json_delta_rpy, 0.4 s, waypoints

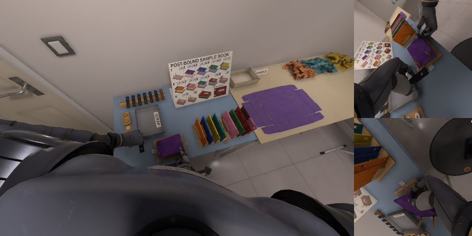R 259 27 51, 83 53 -19, -4 -28 -96, 0, tips 15 40 124, 22 55 125, 9 55 125, -10 41 58, -20 38 54. L 231 249 98, 15 8 -98, -48 88 0, 9, tips 15 -30 124, 15 -66 126, 7 -44 67, -10 -41 60, -21 -40 54. Base. Head 13 63. Camera 111 15 736, 44 10 -89, 23 -97 0

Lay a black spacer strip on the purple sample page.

{"right": {"position": {"x": 0.5, "y": 0.2, "z": 0.7}, "rotation": {"roll": 0.3, "pitch": -0.3, "yaw": 0.0}, "grip": 0.05, "thumb": {"thumb_x": 0.1, "thumb_y": -3.2, "thumb_z": 0.2}, "index": {"index_x": -0.4, "index_y": 3.1, "index_z": -0.1}, "middle": {"middle_x": 0.7, "middle_y": 2.9, "middle_z": 0.1}, "ring": {"ring_x": -0.3, "ring_y": 0.6, "ring_z": -0.2}, "little": {"little_x": -0.5, "little_y": -0.5, "little_z": 0.0}}, "left": {"position": {"x": -0.3, "y": 0.1, "z": -0.1}, "rotation": {"roll": 0.4, "pitch": 0.1, "yaw": -0.6}, "grip": 0.00, "thumb": {"thumb_x": 0.1, "thumb_y": -4.5, "thumb_z": -1.0}, "index": {"index_x": 1.0, "index_y": 5.4, "index_z": -1.7}, "middle": {"middle_x": -0.1, "middle_y": 0.0, "middle_z": -0.1}, "ring": {"ring_x": -0.4, "ring_y": 0.5, "ring_z": -0.4}, "little": {"little_x": 0.4, "little_y": 0.0, "little_z": 0.0}}, "base": {"forward": -0.1, "left": 0.0, "turn_left": 0.0}}
